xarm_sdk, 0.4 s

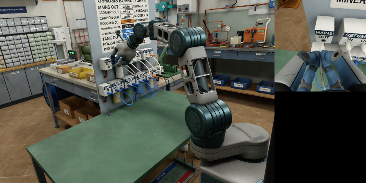R 723 34 324, 77 7 -63, -38 -74 -55, 2, tips 0 -8 160, 11 0 160, 0 13 160, -12 0 161. Base. Camera -109 712 538, 67 -66 -34, -72 -69 -8
arm.set_servo_cartesian([723.2, 34.5, 323.9, -139.0, -33.2, -52.7])
arm.set_gripper_position(11)
arm.move_thumb(0.0, -8.4, 160.4)
arm.move_index(10.6, 0.0, 160.2)
arm.move_middle(0.0, 12.6, 160.3)
arm.move_ring(-12.1, 0.0, 161.4)
base.move(0.0, 0.0, 0.0)

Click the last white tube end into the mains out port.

arm.set_servo_cartesian([733.7, 32.0, 309.3, -133.3, -36.1, -54.1])
arm.set_gripper_position(0)
arm.move_thumb(0.0, 3.6, 154.4)
arm.move_index(-3.8, 0.0, 152.7)
arm.move_middle(0.0, -2.9, 152.8)
arm.move_ring(5.4, 0.0, 152.4)
